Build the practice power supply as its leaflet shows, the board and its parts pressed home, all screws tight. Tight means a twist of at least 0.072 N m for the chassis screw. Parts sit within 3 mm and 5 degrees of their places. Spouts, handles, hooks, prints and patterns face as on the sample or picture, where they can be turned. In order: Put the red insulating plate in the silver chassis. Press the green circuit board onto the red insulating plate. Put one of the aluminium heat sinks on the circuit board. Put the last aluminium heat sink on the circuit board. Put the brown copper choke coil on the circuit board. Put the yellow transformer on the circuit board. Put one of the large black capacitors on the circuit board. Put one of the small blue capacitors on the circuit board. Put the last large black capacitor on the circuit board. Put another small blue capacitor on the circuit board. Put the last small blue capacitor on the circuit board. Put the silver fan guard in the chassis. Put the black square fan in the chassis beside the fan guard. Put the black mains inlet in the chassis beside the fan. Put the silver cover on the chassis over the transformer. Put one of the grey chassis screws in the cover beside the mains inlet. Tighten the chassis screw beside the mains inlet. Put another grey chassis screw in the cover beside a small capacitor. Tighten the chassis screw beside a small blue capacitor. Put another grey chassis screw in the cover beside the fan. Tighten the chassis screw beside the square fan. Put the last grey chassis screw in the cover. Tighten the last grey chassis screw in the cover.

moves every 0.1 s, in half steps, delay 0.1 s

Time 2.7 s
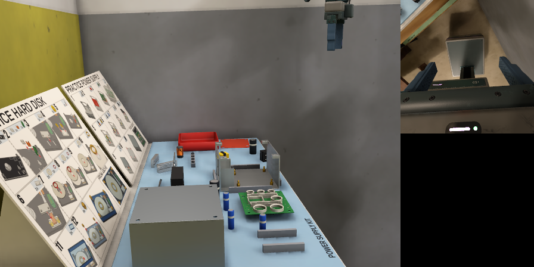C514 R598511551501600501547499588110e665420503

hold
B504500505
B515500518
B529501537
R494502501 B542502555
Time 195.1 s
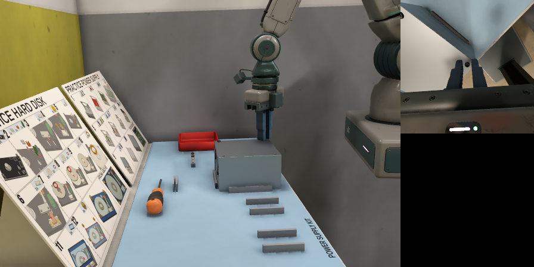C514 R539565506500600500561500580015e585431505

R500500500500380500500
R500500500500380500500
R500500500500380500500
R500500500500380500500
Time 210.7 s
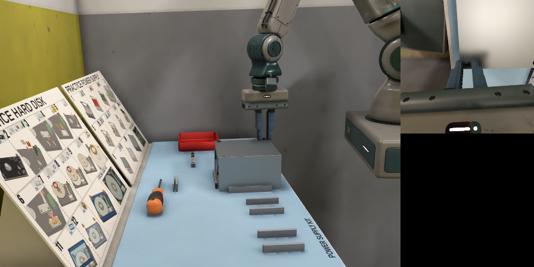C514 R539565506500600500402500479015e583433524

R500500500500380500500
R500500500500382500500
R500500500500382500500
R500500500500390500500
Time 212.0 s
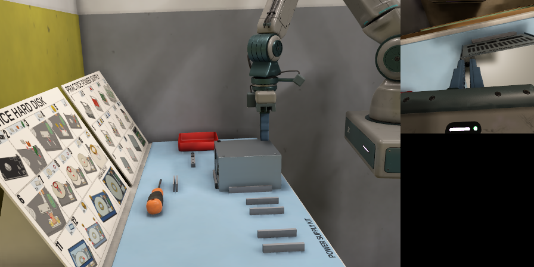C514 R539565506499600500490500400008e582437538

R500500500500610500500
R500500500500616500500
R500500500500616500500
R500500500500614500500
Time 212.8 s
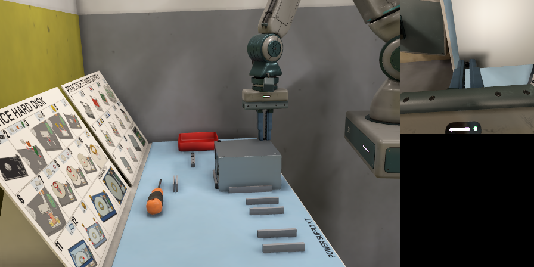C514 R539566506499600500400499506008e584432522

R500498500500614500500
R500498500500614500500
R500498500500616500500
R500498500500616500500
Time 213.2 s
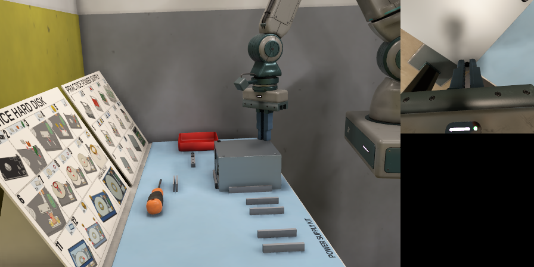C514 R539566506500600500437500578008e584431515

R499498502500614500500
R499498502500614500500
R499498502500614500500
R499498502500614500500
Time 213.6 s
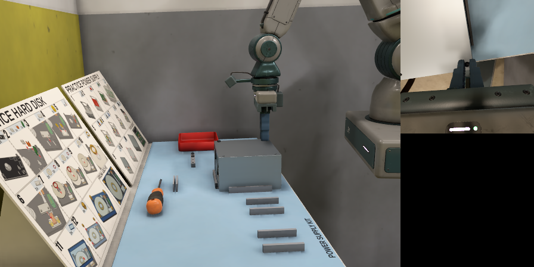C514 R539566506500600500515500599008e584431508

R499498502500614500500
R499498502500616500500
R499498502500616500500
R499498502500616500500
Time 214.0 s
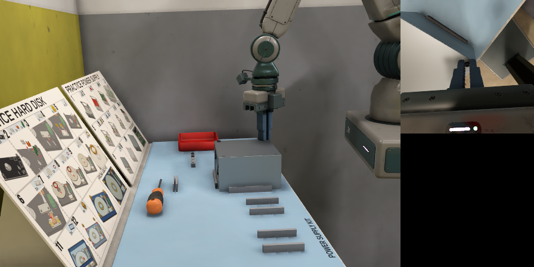C514 R539566506500600500583500556008e584431502

R499498502500614500500
R500498503500614500500
R500498503500616500500
R500498503501616498500
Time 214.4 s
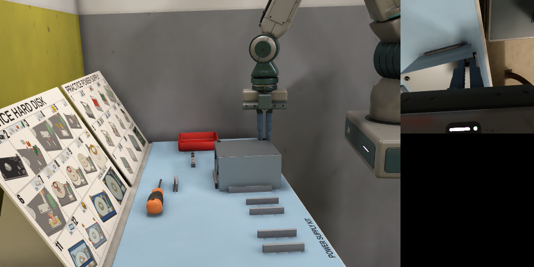C514 R539566506500600500597500477008e584432496

R500498503501614498500
R500498503503614500500e503506467
R500498503502612501500
R499498502502604501500
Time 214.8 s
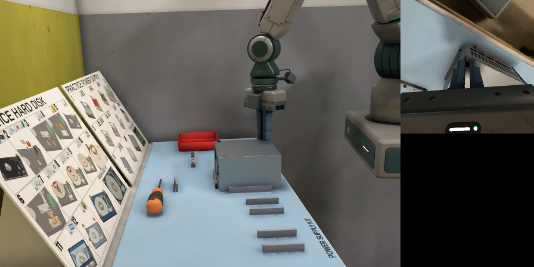C514 R539566506501600500549500413008e584433488

R499498502500586500500
R499500502500564500500
R499500502500536500500
R499500502502514501500
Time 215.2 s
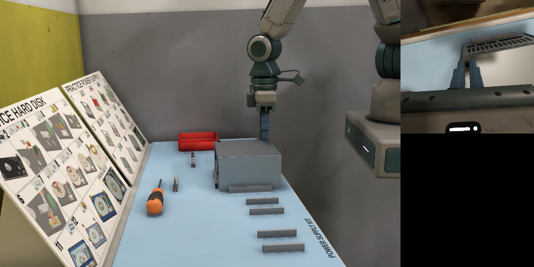C514 R539565506500600500489500401007e585434483

hold
hold
R500500503500500500510
R499500502500500500508
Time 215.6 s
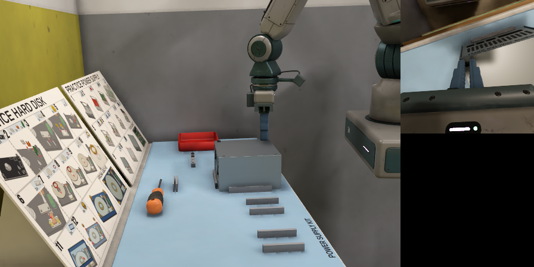C514 R539565506500600501482501402007e585435482

hold
hold
R503498500500498500500
R503484500500490500500
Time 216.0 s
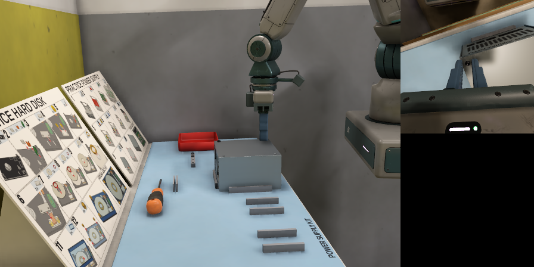C514 R539565506500600501482501402015e585435482

R499470502500478500500
R487468508500450500500
R474474515500422500500
R467486517500402500500
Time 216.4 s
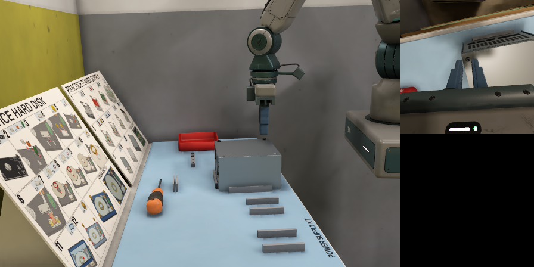C514 R538561506500600501500501400015e588432484

R468496519500392500500
R464504521500390500500
R459508521500390500500
R453512525499390502500
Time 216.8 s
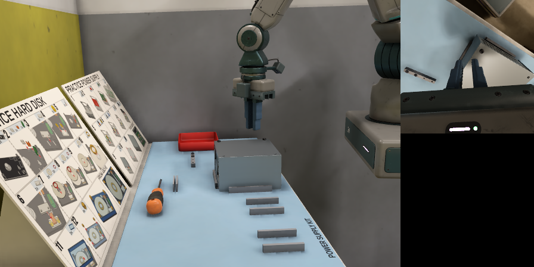C514 R531559510500600500567500426015e584432492

R452514527499388502500
R450516530500388500500
R448518529500388500500
R448518529500390500500
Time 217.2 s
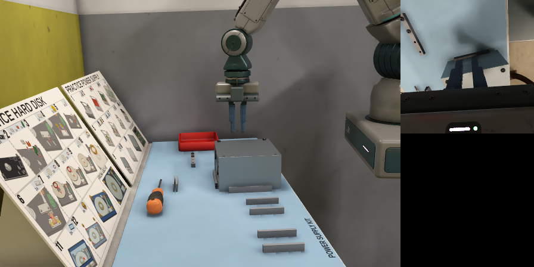C514 R521562516500600500600500497015e576436500

R450516530499390502500
R449516527499390502500
R449518527502388501500
R449518527502388501500
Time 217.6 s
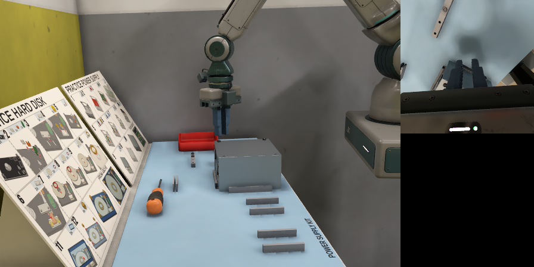C514 R511566522500600499572500569015e568441511

R451516528500390500500
R454516528499390502500
R457518523499388502500
R463520519500388500500
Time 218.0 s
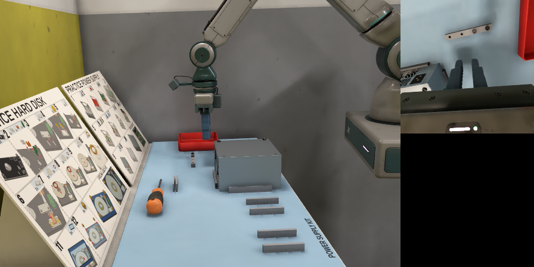C514 R501569528501600500500500600015e562448522

R467524517502392501500
R470530517500400503500
R474536515499414502500
R483536510500440500500
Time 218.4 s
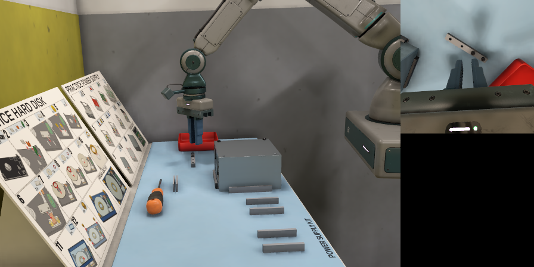C514 R493574532500600500431500572015e558456532

R492528504502466501500
R499514502502486501500
R503504500500496500500
R500500500
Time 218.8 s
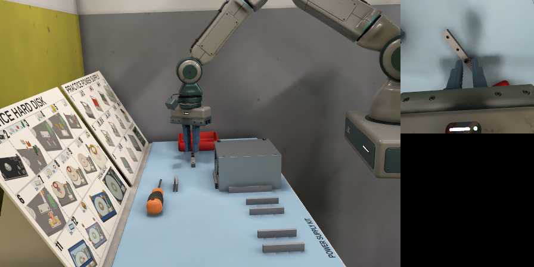C514 R491580533500600501412500548015e555461536

hold
R500502500
R501508498
R501516498
R500518500
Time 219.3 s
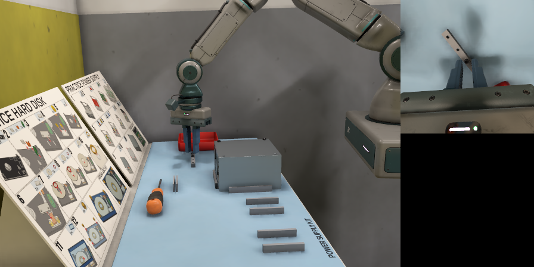C514 R491581533500600500412500548015e555461536

R500514500
R500508500
hold
hold
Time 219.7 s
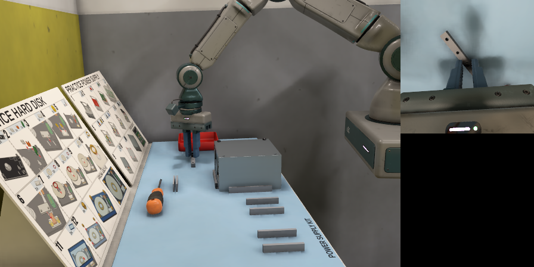C514 R491584533500600500412500548015e554463536

R500500500500500500485
hold
hold
hold
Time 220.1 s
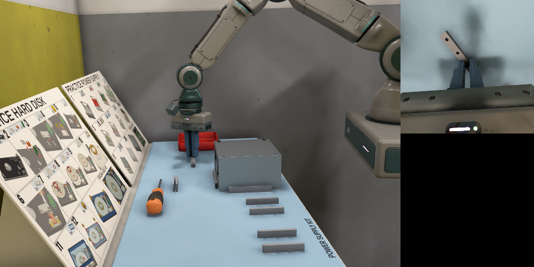C514 R491584533500600500412500548008e554463536

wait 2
R500488500
R500478500500498500500
R502466497500486500500
R504460488500470500500
R510456470500448500500
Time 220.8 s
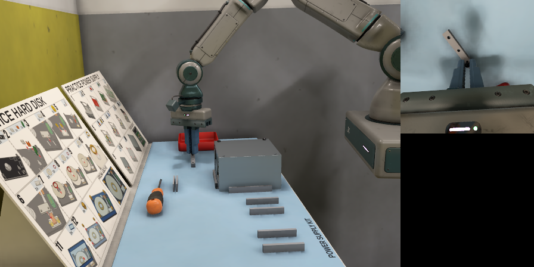C514 R491580533500600500410500544008e555461536

R516458452500428500500
R522460434500412500500
R526464422500404500500
R530468410498398499500
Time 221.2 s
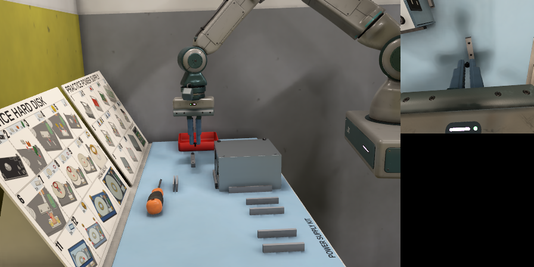C514 R494571524500600501400500498008e560455536

R531468403498396499500
R532468401500396500500
R532468401500398500500
R534470403500398500500
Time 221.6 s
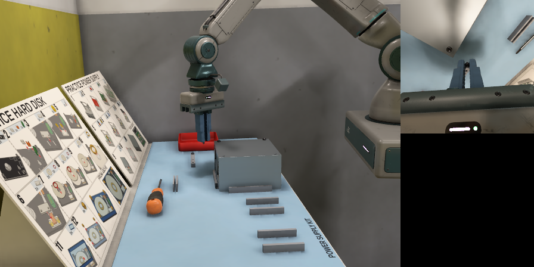C514 R500564504500600500428500431008e563451533

R531472403498396499500
R530476410498396499500
R526484422500400500500
R521500436500410500500
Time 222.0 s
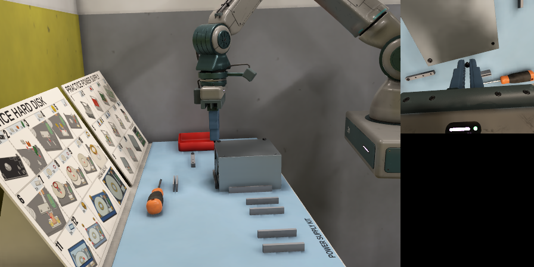C514 R506558484500600500494500400008e562450530

R517516448498424499500
R510526467498448499500
R505528486500472500500
R501518498499488502500
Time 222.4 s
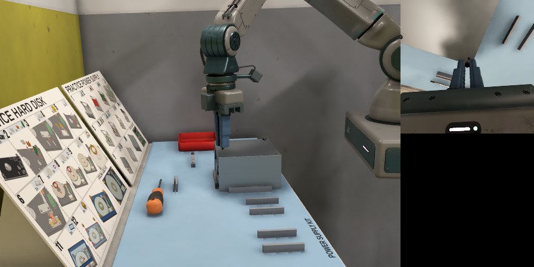C514 R509560473500600500547500412008e558455529

hold
hold
hold
hold
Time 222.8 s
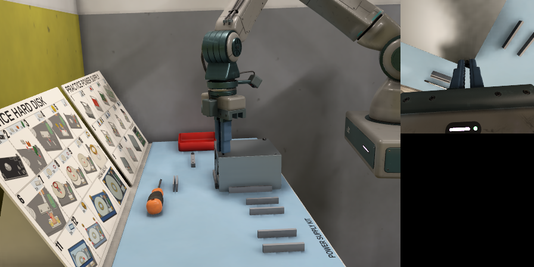C514 R510563473499600500552500414008e557456529

R500504503
R500508503501500498500
R502510501
R500508500
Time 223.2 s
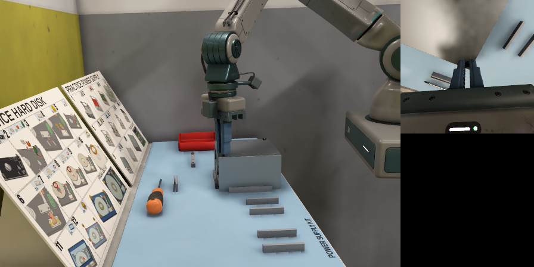C514 R510564473500600500552500414008e557456529

R500506500
hold
hold
R500500500500548500500
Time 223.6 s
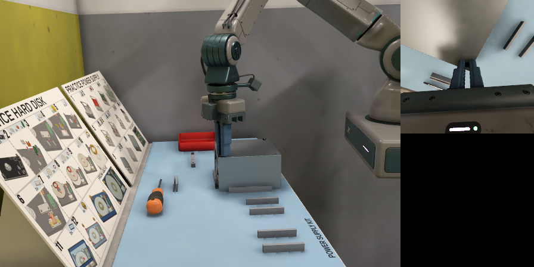C514 R510565473500600500552500414008e556457529

R500500500500594500500e511478473
R500500500502616501500
R500500500502618501500
R499500502500620500500
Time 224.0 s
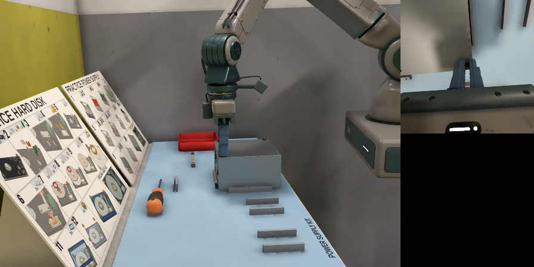C514 R510565473500600500491500400008e558453524

R499500502500618500500
R499500502500618500500
R499500502502618501500
R499500502503618500500
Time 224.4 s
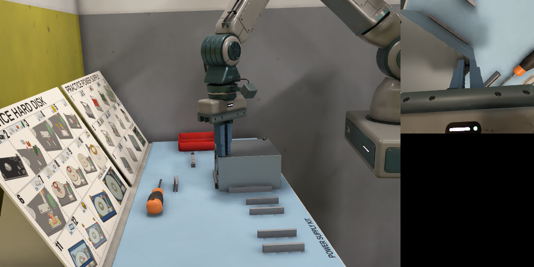C514 R510565473500600499426499433008e561448516

R500500503501618498500
R500500503500618500500
R500500503500618500500
R500498503501618498500
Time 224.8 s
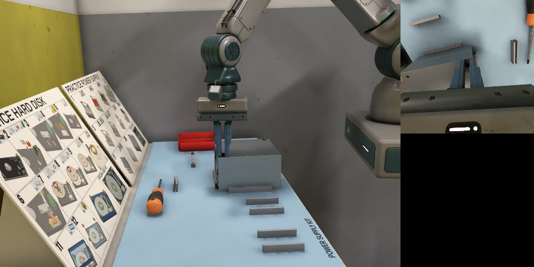C514 R510565472499600500403500522008e564445507

R502498501501618498500
R502498501501618498500
R502498501501618498500
R502498501501618498500
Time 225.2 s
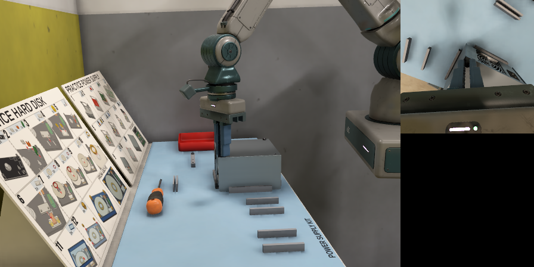C514 R510565473500600500453500588008e566443499

R502498501500616500500
R502498501500616500500
R502498501500618500500
R502498501501618498500
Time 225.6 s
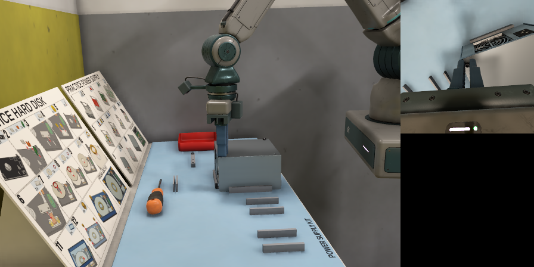C514 R510565473500600500534500594008e569443491

R502498501501618498500
R502498501500618500500
R502498501500618500500
R502498501500618500500
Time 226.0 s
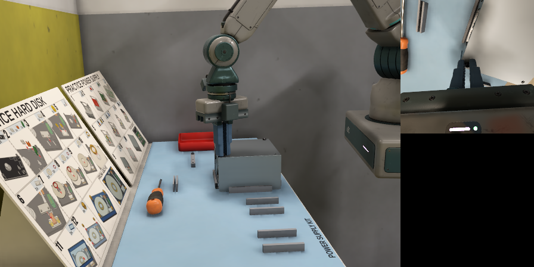C514 R510565473500600500593500536008e571443483

R502498501500618500500
R500498500500618500500
R500498500501616498500e511510466
R500498500501616498500
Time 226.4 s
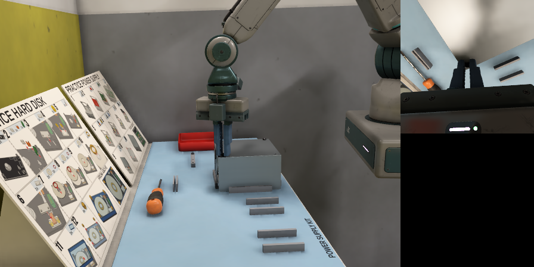C514 R510565473500600500589500454008e574445475

R500498500502618501500
R500498500502618501500
R500498500500610500500
R499498502500570500500e509514464
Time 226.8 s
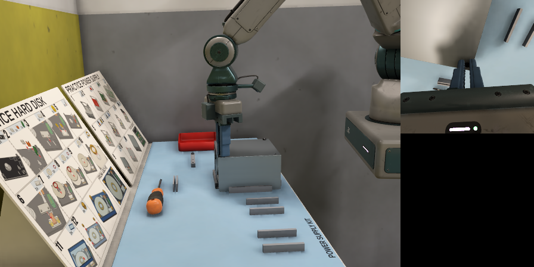C514 R510565473500600501524500403008e576447467

R499498502502528501510
R499498502502504501507
R500498500500500500500
hold
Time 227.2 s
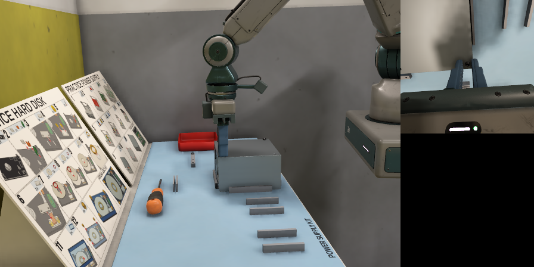C514 R510565473500600501503501400015e577449462

R502500501500492500500
R502500501500450500500
R502500501500406500500
R500500500500384500500
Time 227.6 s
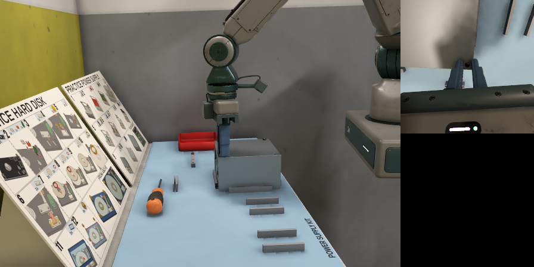C514 R510565473500600501526501403015e577449463

R499500502500380500500
R500500500500380500500
R500500500500380500500
R500500500500380500500
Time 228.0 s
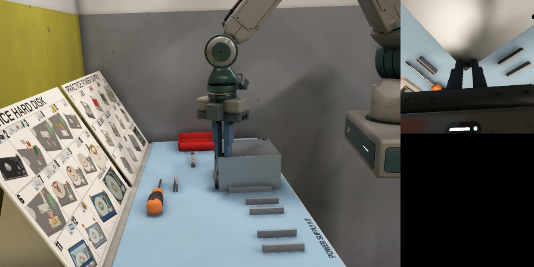C514 R510565473500600501590500456015e574445472

R500500500500378500500
R500500500500378500500
R500500500500380500500
R500498500500380500500
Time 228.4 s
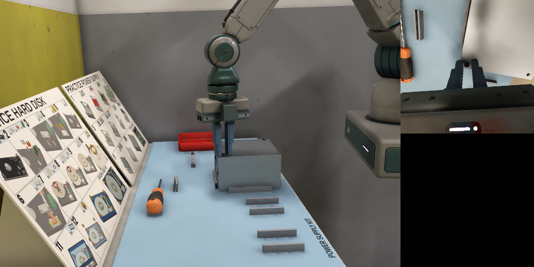C514 R510565473499600501591500541015e572443480

R500500500501380498500
R500500500501380498500
R500500500500380500500
R500500500498380499500
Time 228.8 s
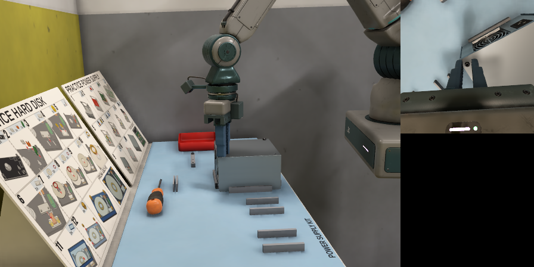C514 R510565473500600501528499596015e570443488

R502500501500380500500
R500500500500380500500
R500500500500380500500
R500500500500380500500
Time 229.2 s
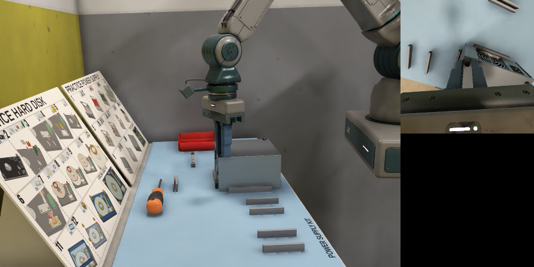C514 R510565473499600500445499583015e567443497

R500500500500380500500
R502500501500380500500
R502500501500380500500
R500500500500378500500
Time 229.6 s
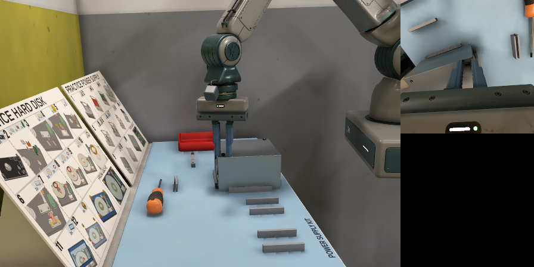C514 R510565473500600500401500512015e564445505

R500500500500378500500
R500500500500380500500
R500500500500380500500
R500500500500380500500
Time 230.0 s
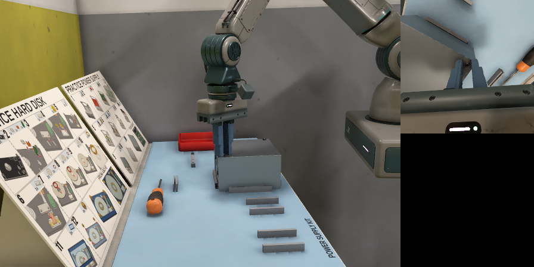C514 R510565473500600500427500432015e561448514

R500500500500380500500
R502500501500380500500
R502500501500388500500
R500500500500428500500
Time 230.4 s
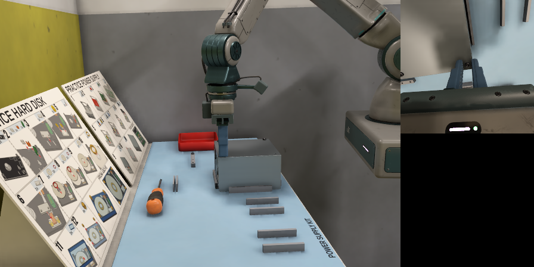C514 R510565473499600500504500400015e558452522

R500500500500472500500
hold
R500500500500500500500
hold
R500500500
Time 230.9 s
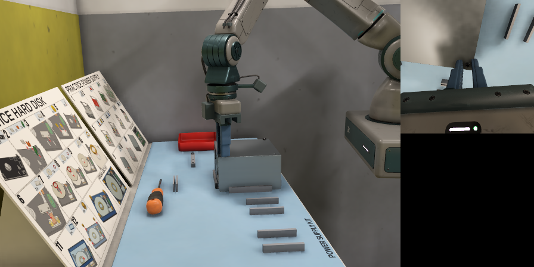C514 R510565473499600500526501404015e557454526

R502500501500500500485
R500500500
R497500500498508499500
R497500500498548499500
R497500500500594500500
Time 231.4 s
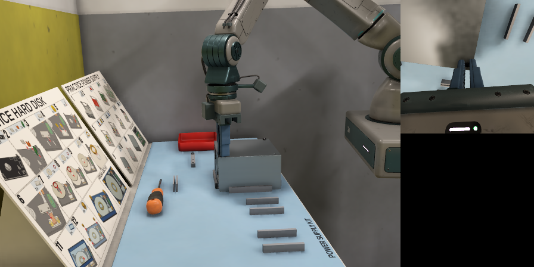C514 R510565473500600500525500403008e557454526

R497500500502618501500
R499500502502622501500
R499500502502622501500
R499500502502622501500
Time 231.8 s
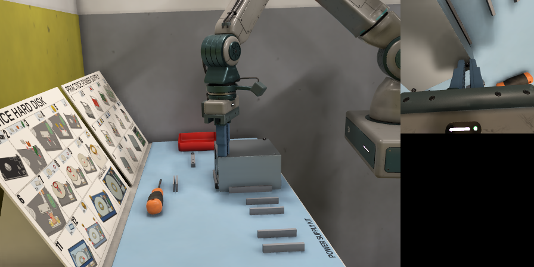C514 R510565473500600500453500412008e560450518

R499500502502622501500
R498500503500622500500
R499500504500622500500
R500500503501620498500
